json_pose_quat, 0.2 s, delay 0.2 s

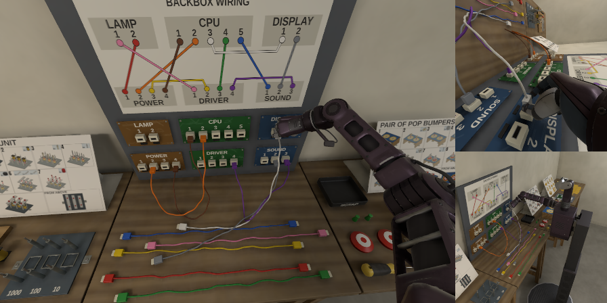R 636 -233 1119, 66 7 -75, -12 99 -1, 4, tips 14 30 104, 13 55 106, 6 38 53, -9 36 47, -19 35 43. Base. Head -4 43. Camera 130 -10 1526, 73 -6 -68, -8 -100 0
{"arm": {"position": [0.636, -0.233, 1.119], "rotation": [0.352, -0.057, 0.934, 0.014], "gripper": 0.004, "thumb": [0.014, 0.030, 0.104], "index": [0.013, 0.055, 0.106], "middle": [0.006, 0.038, 0.053], "ring": [-0.009, 0.036, 0.047], "little": [-0.019, 0.035, 0.043]}, "base": [0.000, 0.000, 0.000], "head": [-0.078, 0.752]}

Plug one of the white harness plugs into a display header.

{"arm": {"position": [0.642, -0.232, 1.119], "rotation": [0.332, -0.068, 0.941, 0.014], "gripper": 0.000, "thumb": [0.012, 0.064, 0.084], "index": [0.021, 0.012, 0.078], "middle": [0.006, 0.037, 0.053]}, "head": [-0.079, 0.752]}
